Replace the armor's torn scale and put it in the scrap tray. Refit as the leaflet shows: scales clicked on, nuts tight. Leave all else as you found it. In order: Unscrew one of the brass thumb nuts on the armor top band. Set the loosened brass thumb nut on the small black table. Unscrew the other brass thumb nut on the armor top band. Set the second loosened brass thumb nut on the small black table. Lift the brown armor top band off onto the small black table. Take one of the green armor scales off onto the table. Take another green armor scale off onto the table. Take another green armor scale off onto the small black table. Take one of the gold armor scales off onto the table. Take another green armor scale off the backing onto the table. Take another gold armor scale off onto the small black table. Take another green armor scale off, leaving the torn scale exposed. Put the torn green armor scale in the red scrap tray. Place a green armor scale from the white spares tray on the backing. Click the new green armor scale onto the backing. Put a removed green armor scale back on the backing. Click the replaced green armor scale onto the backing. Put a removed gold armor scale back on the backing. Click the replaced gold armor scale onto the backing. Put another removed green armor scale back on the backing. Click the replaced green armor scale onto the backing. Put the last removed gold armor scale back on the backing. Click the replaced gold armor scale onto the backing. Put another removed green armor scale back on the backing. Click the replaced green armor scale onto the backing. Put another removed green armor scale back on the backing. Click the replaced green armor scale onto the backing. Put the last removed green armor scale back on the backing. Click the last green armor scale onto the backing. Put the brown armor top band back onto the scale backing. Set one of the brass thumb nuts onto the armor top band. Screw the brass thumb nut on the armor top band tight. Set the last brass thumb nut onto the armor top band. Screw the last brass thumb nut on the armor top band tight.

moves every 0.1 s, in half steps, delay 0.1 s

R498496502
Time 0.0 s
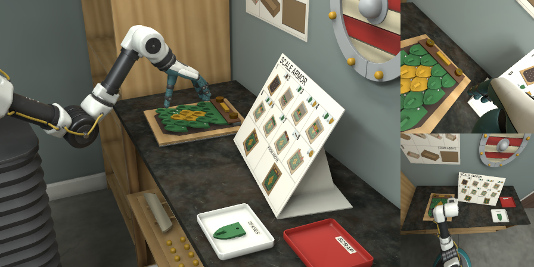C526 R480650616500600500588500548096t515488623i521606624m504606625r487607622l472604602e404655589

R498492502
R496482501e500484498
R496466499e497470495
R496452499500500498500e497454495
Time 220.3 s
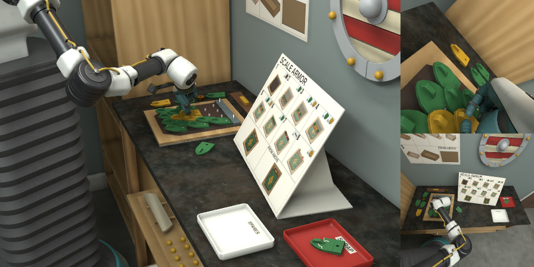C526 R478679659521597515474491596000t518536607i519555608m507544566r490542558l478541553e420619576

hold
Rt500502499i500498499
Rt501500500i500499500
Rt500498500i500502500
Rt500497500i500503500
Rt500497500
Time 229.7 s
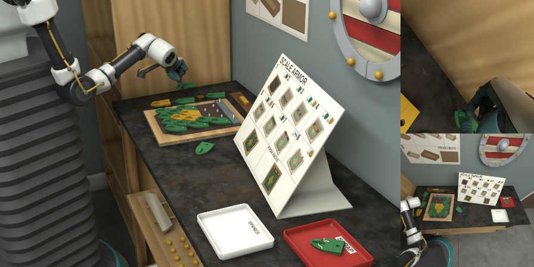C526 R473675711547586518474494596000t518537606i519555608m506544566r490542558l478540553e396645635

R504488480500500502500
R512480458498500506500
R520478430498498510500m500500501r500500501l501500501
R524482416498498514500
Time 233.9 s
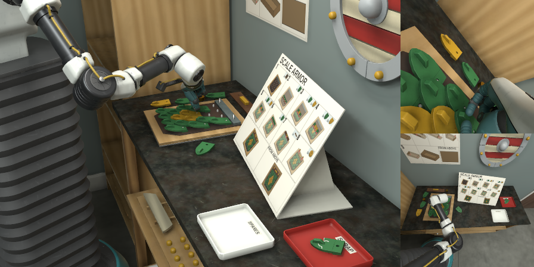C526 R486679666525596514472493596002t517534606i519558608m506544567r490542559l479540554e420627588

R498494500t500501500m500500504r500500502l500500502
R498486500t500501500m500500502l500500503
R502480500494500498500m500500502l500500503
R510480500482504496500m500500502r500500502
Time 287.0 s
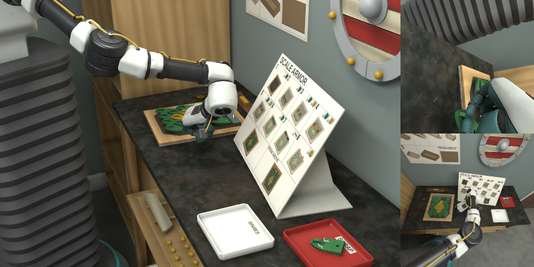C526 R491674608520587544414494550000t517537606i519555608m507544566r490542559l478541554e434595570

R512480596490544510500t501503499i501496498
R514484608490550512500m500501499l501500499
R516486612492552512500t501504498i501495497m500501498r500501499
R516490612492552512500t501505497r500501498l500501498
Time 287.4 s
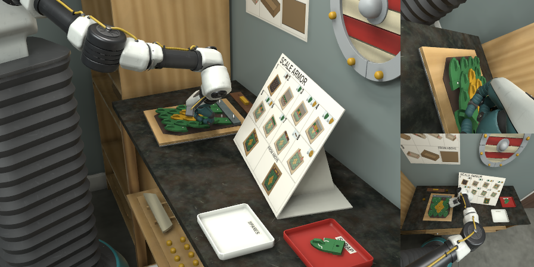C526 R494671625524592532432493573000t518537606i519555608m507544566r490542559l479541553e434593569

R516492610494552512500t501506497i501495497m500500498
R518498608496552512500i501494497
R516502600496548512500r500501499l500500499
R512516572498532508500m500501499
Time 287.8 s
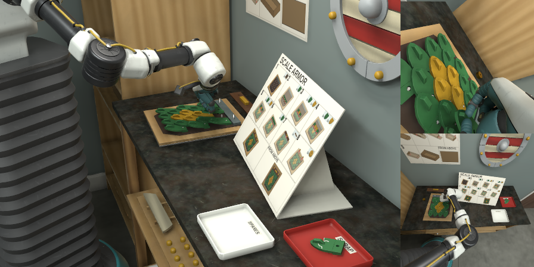C526 R498671648524595518466491594000t518537606i519554608m507544564r490543557l478542551e431609577

R506528540500518502500
R502526514500508500500t501505498i501495498
R500512504t500503499i500497499
R498502500m500499502r500499501l501500501
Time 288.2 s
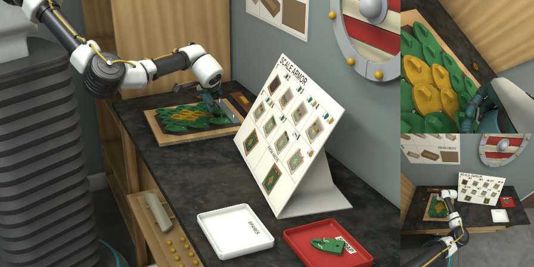C526 R499676653524596515474491596000t518537606i519554608m507545563r490543556l478541551e429616583

Rm500499503r500499502l501499502
hold
Rr500499502
hold
hold
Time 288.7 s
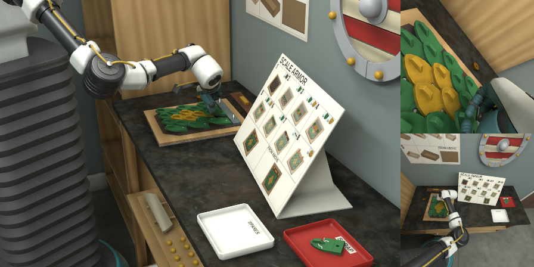C526 R499676653524596515474491596000t517536607i519555608m507544566r490542558l479540553e429617583

hold
R500498500
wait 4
R498498502
R498500502
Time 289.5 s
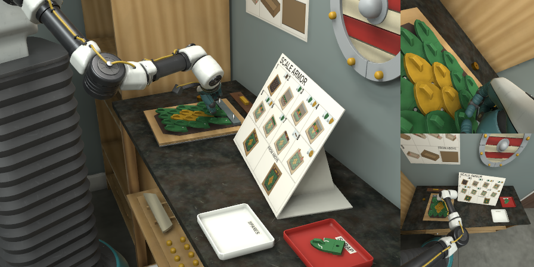C526 R499676652524596515474491596000t517536607i519555609m507544566r490542559l479540553e429617583

R500502500
hold
R498500502
R498500502
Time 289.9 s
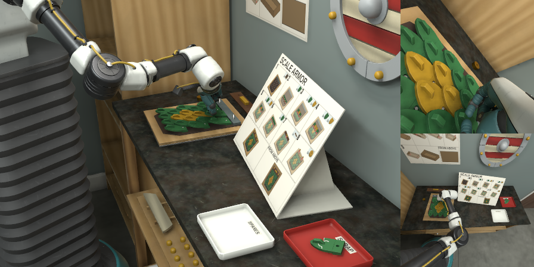C526 R499677652524596515474491596000t517536607i519555609m507544566r490542559l479540553e429617584

R498502502
hold
R500500500
R500500502
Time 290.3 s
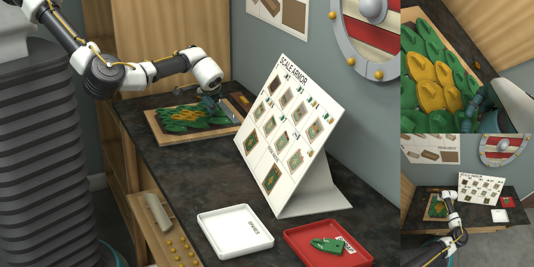C526 R499678652524596515474491596000t517536607i519555609m507544566r490542559l479540553e429618584

R498500502i501496497m500500501l500500501
Rt501504498
R500500502t501505498i501495497m500500499r499501499l500501500
R500500502t501503499i501497498m500500499
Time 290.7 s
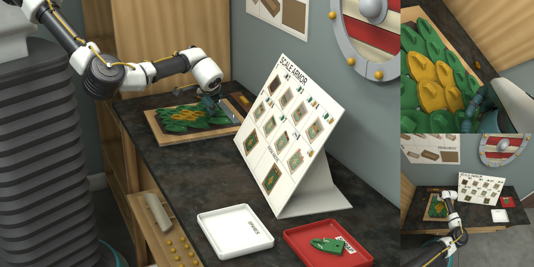C526 R499678652524596515474491596000t517536606i519555608m507544566r490542559l478540554e428618584

R500500502t500503499
Rt500504499i501496498
Rt500505498i500495497
Rm500500499r500500499l500500499
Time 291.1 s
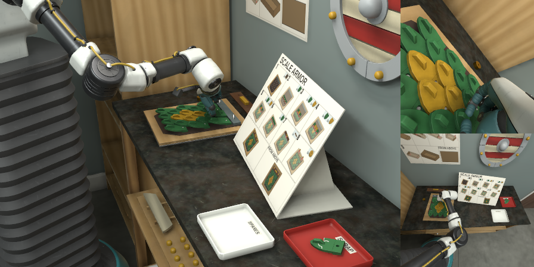C526 R499678652524596516474491596000t518536606i519555608m507544565r490542558l478541553e428618584

Rt500506498i501494497m500500498r500500498l500500498
Rt500506497i501493496
R500496502
R500488502m500501499r500501499
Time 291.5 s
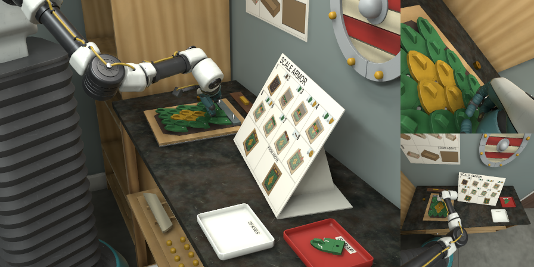C526 R499678652524596516474491596000t518536606i519555608m507544564r490542557l478541551e428618584

R500486502
Rt500504498i501495497
Rt500503499i501497498m500500501r500500501
Rm500499502r500499502l501500501
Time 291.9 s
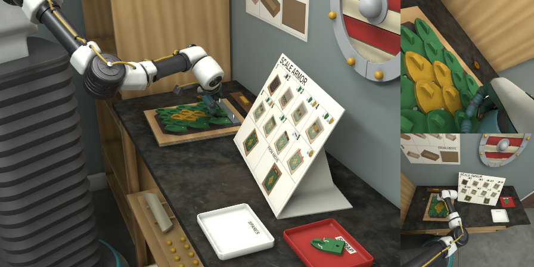C526 R499677652524596515474491596000t517536606i519555608m507545563r490543556l478541551e429617584

Rm500499503l501499502
Rr500499502
R498496502498500506500
R496496504496500510500
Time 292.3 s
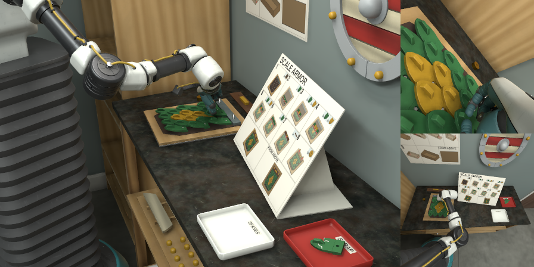C526 R499677652524596515474491596000t517536606i519555608m507544566r490542558l478540553e429617584

hold
R496500502
R498500500
R498502500
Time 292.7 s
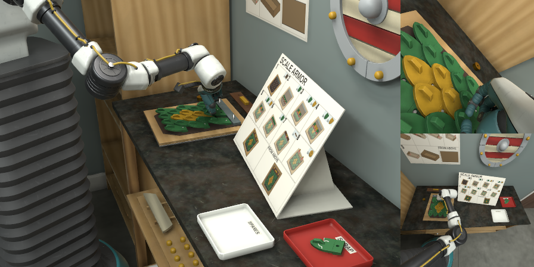C526 R499677653520597514474491596000t517536606i519555608m507544566r490542559l478540553e430618586

hold
R498500502
R500500500
R500500500
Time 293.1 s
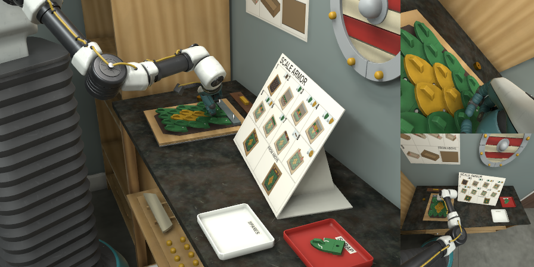C526 R499678653520597514474492596000t517536606i519555608m507544566r490542559l478540553e429618586

R498500502
R496500504
R498500502
hold
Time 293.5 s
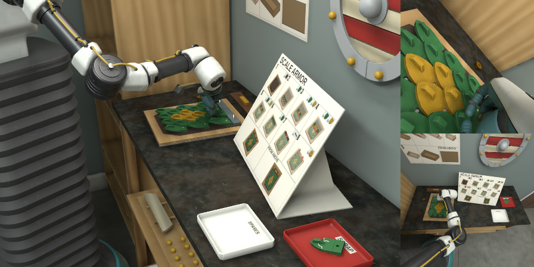C526 R498678653520597514474491596000t517536606i519555608m507544566r490542559l478540553e429619586

R500500500
Rt501503499m500500501l500500501
R498500502i500496499
Rt501504498
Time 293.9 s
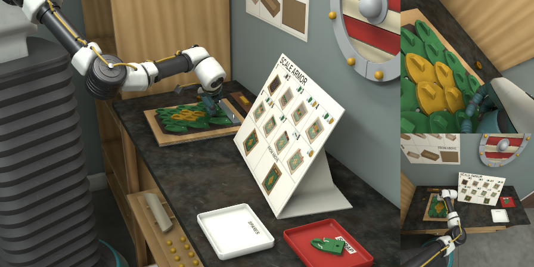C526 R499679653520597514474491596000t517536606i519555608m507544566r490542559l478540554e429619586

Ri501495498m500500499r500500499l501501499
Rt501505498m500500498r500501498l501501498
Rt501506498i501494497m500500497
R498496500t501507497r500501498l500501498
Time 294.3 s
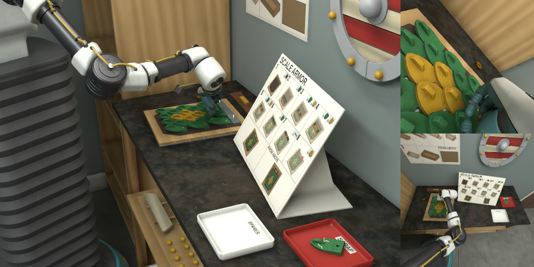C526 R499679653520597514474491596000t518536606i519555608m507544565r490542558l479541552e429619586

R498490500i501493497m500501498
R498488502t501506497i501494497
R498490502t501504498i501496498
R498494502t500503499i500497498m500499502r500499501l500499501
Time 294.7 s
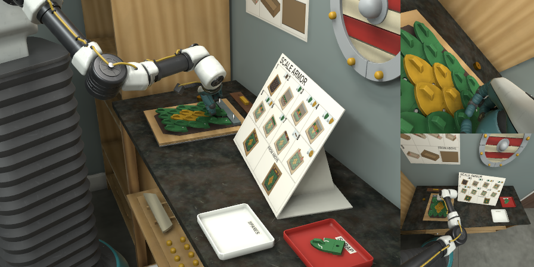C526 R499678653520597514474492596000t518536606i519555608m507545563r490543556l478542551e429618586

Rm500499503r500499502l500499502
hold
R498496500500500502500m500500502r500500502
R500496500498500512500
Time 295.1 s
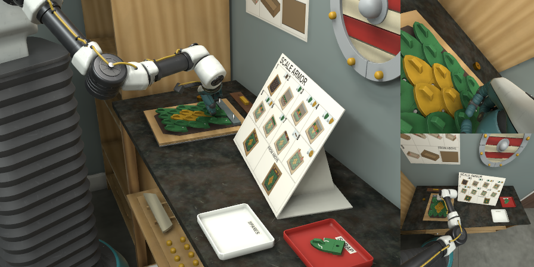C526 R498677653519597514474491596000t517536607i519555608m507544566r490542558l478541553e430618586

R502494498494500518500
R500496500494500516500
R498500502
hold
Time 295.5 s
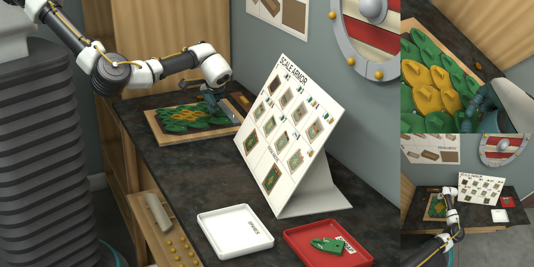C526 R499677652510599511475492596000t517536607i519555608m507544566r490542559l478541553e432619590

R498500500
R498500500
R498500500
R498500500
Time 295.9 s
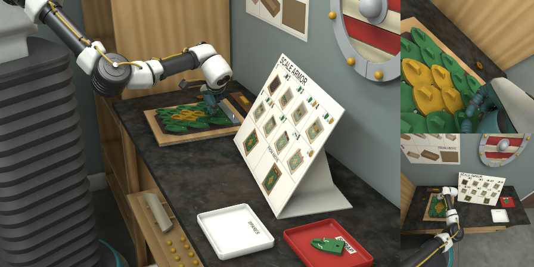C526 R499678652510599511475492597000t517536607i519555608m507544566r490542559l478541553e432619591

R500500500
R498500502
R494498502
R496498502
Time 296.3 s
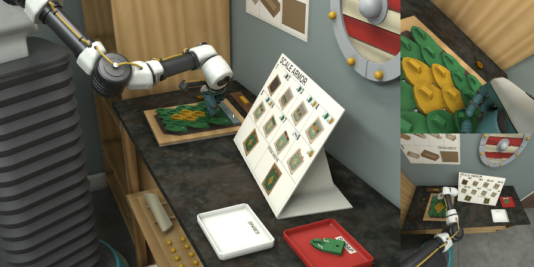C526 R499679652510599511475492597000t517536607i519555608m507544566r490542559l478541553e432619591

hold
R500500502
hold
hold
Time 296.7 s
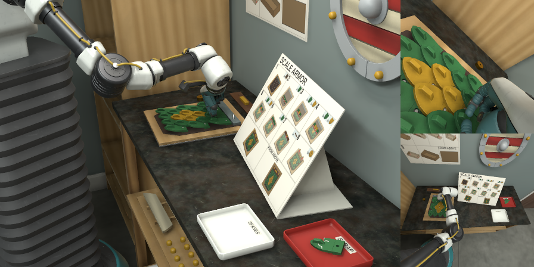C526 R499679652510599511475492597000t517536606i519555608m507544566r490542559l478541553e432620592

R498498500t501504498i501496498l501500501
Rt501503499
hold
hold
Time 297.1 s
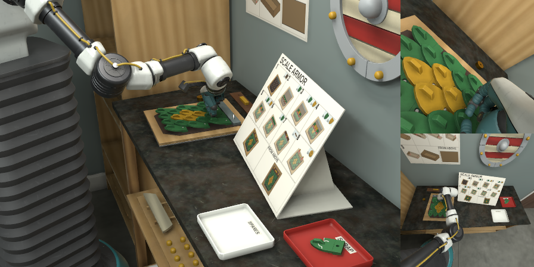C526 R499679652510599511475492597000t518536606i519555608m507544566r490542559l479541554e432620592

Rt500502499i500498499
Rt499500500i499500500
Rt500498500i500502500
Rt500497500i500503500
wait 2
